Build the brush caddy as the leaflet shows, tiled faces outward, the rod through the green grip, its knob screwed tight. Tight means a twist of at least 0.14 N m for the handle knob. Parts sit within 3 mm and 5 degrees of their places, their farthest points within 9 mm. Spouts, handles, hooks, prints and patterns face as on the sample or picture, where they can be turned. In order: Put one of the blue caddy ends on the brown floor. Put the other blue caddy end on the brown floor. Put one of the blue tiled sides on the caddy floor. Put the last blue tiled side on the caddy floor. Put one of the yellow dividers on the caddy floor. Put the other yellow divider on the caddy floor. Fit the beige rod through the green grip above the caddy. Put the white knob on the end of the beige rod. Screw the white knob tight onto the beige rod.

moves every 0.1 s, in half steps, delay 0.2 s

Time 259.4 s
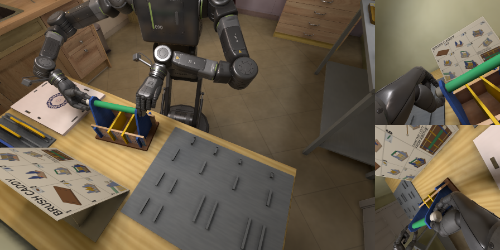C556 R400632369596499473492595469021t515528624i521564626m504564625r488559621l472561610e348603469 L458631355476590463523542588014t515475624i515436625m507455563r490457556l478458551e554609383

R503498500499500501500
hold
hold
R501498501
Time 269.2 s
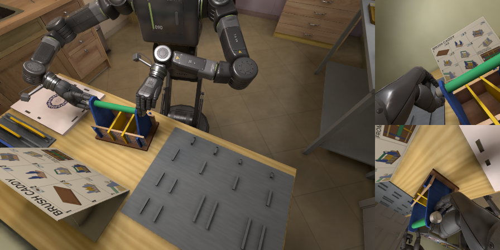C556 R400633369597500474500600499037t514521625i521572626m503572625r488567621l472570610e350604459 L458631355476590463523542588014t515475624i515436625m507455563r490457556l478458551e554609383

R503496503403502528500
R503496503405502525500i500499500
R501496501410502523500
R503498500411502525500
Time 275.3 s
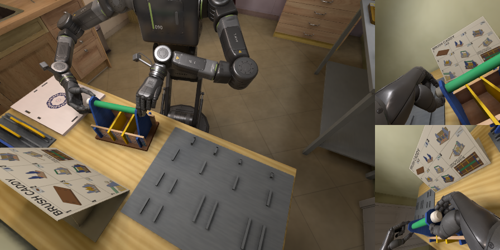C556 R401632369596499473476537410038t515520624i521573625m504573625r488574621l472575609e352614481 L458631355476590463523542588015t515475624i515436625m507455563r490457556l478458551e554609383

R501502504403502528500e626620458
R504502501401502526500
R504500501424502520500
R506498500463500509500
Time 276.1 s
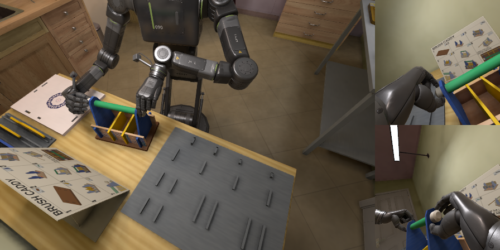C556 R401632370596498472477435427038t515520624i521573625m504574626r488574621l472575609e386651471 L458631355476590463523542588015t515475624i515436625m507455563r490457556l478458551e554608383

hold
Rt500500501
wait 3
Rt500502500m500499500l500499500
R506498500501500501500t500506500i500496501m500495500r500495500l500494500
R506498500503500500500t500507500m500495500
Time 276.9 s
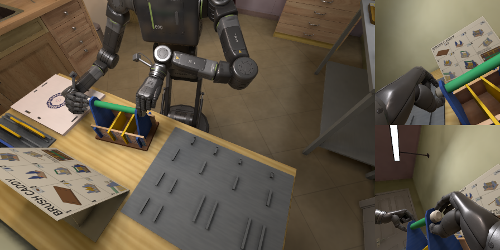C556 R400632370596498473478435427038t515520625i521573625m504574626r488574621l472575609e385650471 L458631355476590463523542588015t515475624i515436625m507455563r490457556l478458551e554608383

R504496501504500499500i500495500m500494500r500495500l501494500e507506501
R504496501t500507500i500493500m500494500r500495500l501495500e513508501
R504498501504500499500t500506500i500493500m500494500r500495500l500495500e507504501
R504498501504500499500t500506499i500499499m500500499r500495500l500495500
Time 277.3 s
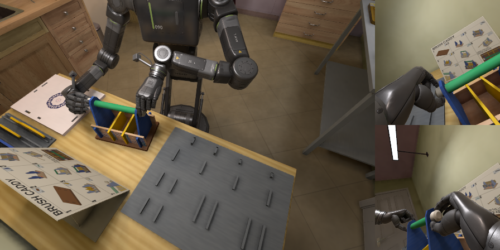C556 R401632370596498473478437425027t515526625i521569626m504568626r488568621l472569609e386651471 L458631355476590463523542588015t515475624i515436625m507455563r490457556l478458551e554609383

R504498501504500499500t501511497i500494498m500497499r500494500l500496500
R503498500511500497500t502522492i500488496m500494497r500496500
R503498500542500488500t503529489i500483495m500491497
R503496500576500480500t504527489
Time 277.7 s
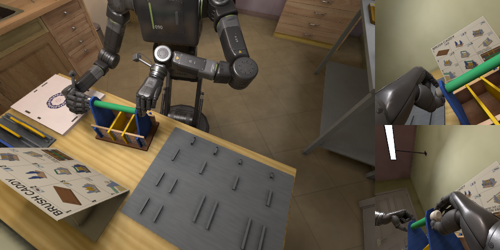C556 R401632370596498473477440423023t515529625i521567626m504566626r488561622l472563609e386651472 L458631355476590463523542588015t515475624i515436625m507455563r490457556l478458551e554609383

R501496501593500474500i499482495m500491497r500499500l500499500e387414563
R501496499599498474500t505526490i498482494
R503496497597498472500i498481494
R506496497597500472500
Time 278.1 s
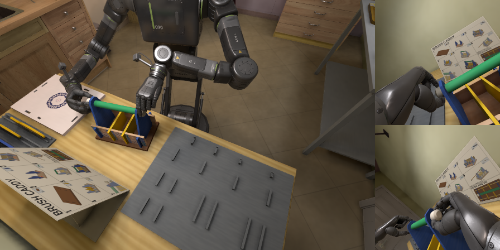C556 R401632370596499473473493404020t514531624i522567626m504566625r488560621l472562609e372641482 L458631355476590463523542588015t515475624i515436625m507455563r490457556l478458551e554609383

R504498499599500474500
R501500499595500475500
R500500500572500481500
R500500500549500487500
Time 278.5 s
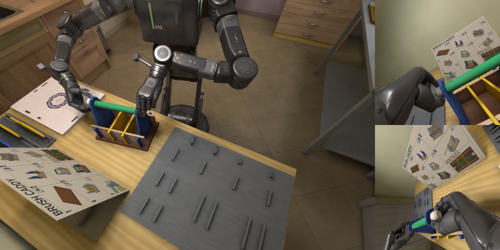C556 R401632369596499473479562425020t514531624i522567626m504565625r488559621l472561609e350610480 L458631355476590463523542588015t515475624i515436625m507455563r490457556l478458551e554609383

R500500500537498491500
R501500499534498491500
R501500499531498491500
R503500500532498490500
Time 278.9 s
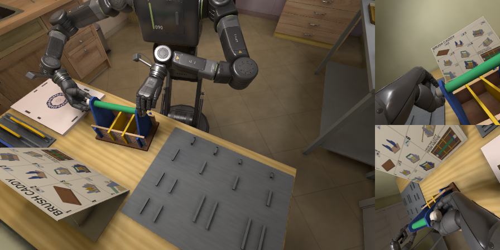C556 R401632369596500473486587452020t515530624i522566626m504564625r488559621l472561609e348604474 L458631355476590463523542588015t515475624i515436625m507455563r490457556l478458551e554609383

R503500500532498490500
R503500500532500490500
R503502500534500491500
R503502500534498491500
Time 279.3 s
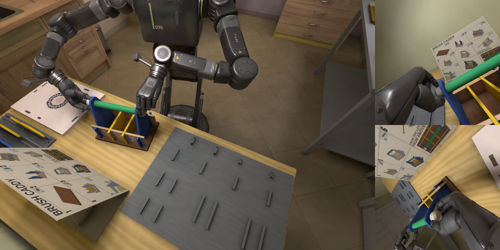C556 R401632369596500473493596474020t515530624i521566626m504564625r488559621l472561609e348604469 L458631355476590463523542588015t515475624i515436625m507455563r490457556l478458551e554609383

R503500500531498491500
R503502500531498491500
R503502500532498490500t504529489i499483495m501494498
R501502501532498490500
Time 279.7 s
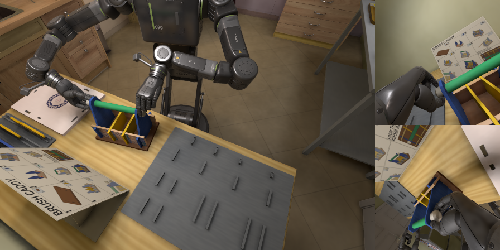C556 R401632369596501473499600497020t515529624i521565625m504563625r488559621l472561609e350605463 L458631355476590463523542588015t515475624i515436625m507455563r490457556l478458551e554609383

R504502501532498490500
R504502501532500490500
R504502501532498490500
R504502501537498488500e514500463
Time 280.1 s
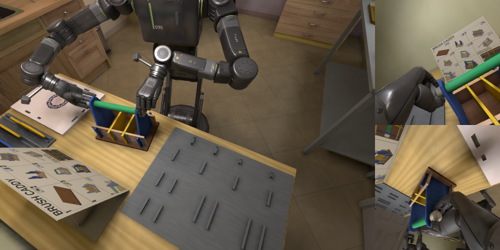C556 R401632369596501473505598521020t514529624i522565626m504563625r488559621l472561609e351606457 L458631355476590463523542588015t515475624i515436625m507455563r490457556l478458551e554609383

R504502501559498483500
R504502501576498477500e531500429
R504502501556498483500t507529489
hold
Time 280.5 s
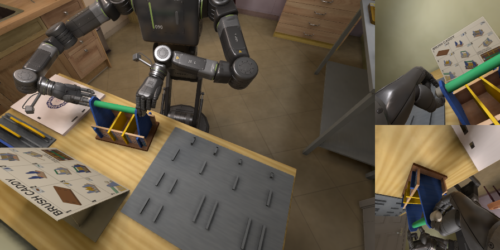C556 R401632369596500474514583554020t513529624i522565626m504563625r488559621l472561609e355605448 L458631355476590463523542588015t515475624i515436625m507455563r490457556l478458551e554608383

hold
hold
R501498501500500500500
hold
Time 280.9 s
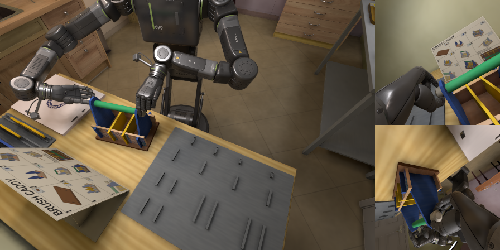C556 R401632369597500474518571568020t514529625i522565626m504563625r488559621l472561609e357605442 L458631355476590463523542588015t515475624i515436625m507455563r490457556l478458551e553609383

Rt507530488i498484494
hold
R501498501500500500500
hold
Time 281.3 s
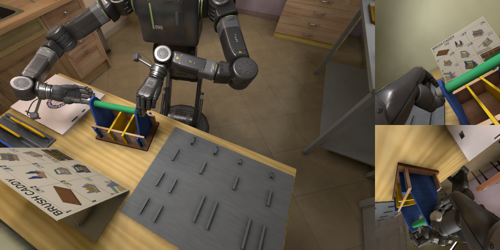C556 R401632369597501474518571568020t514529625i521565626m504564625r488559621l472561609e357605442 L458631355476590463523542588015t515475624i515436625m507455563r490457556l478458551e554609383

hold
hold
Rt506528490i499484495m500495498
R504500501497500497500t503514496i500492498m500497499
R504502501494500497500t499500500i501500500m501500500
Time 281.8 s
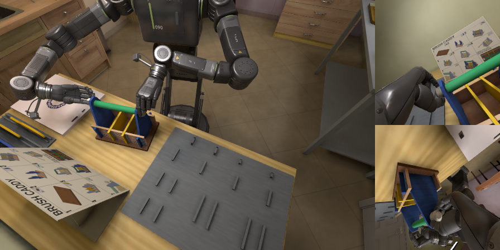C556 R401632369597502474517571569020t515529624i520566626m504564625r488559621l472561609e357605442 L458631355476590463523542588015t515475624i515436625m507455563r490457556l478458551e553609383

R504502501t500499500i500501500m500501500r500501500l500501500
R504502501490498501500t500499500i500502500m500502500r500502500l500502500
R506500500456500510500t501500499i499503500m500503500r500503500l500503500
R506496500421500520500t501499499i500504500m500504500r500504500l500504500
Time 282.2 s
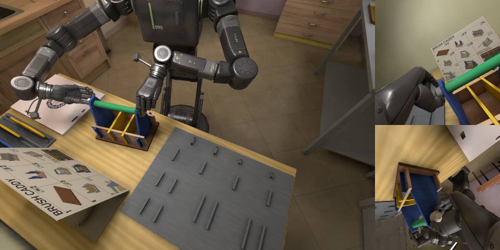C556 R401633369596500474518572567024t514526625i521566626m504564625r488559621l472561609e357605443 L458631355476590463523542588015t515475624i515436625m507455563r490457556l478458551e554609383

R503494503403500528500t501493499i500509500m500509500r500511500l500511500
R503494503400500528500i501508500m500507500r500511500l500511500
R503494503400502528500i501504500m500504500
R504492501401502526500t500499500i500499500e481486582
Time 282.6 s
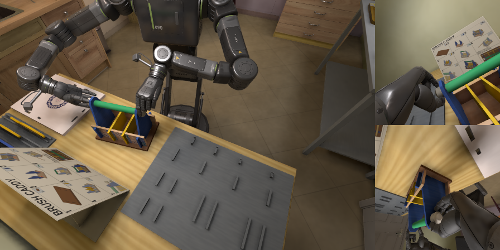C556 R401633369596500474507596526033t516523624i520571626m504569625r488565621l472567609e352605455 L458631355476590463523542588015t515475624i515436625m507455563r490457556l478458551e554609383

R504494501401500526500t500502501
R503494500401502526500i500498500r500501500l500501500
R504496501405502525500t500502500
R504496501411502525500
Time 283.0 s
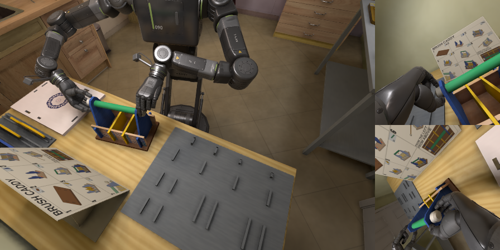C556 R401632369596500474488588455040t515519624i521574626m504573625r488573621l472575609e348603472 L458631355476590463523542588015t515475624i515436625m507455563r490457556l478458551e554609383

R504498501411502525500
R504498501408502525500
R501498501405502525500
R500500503403502525500
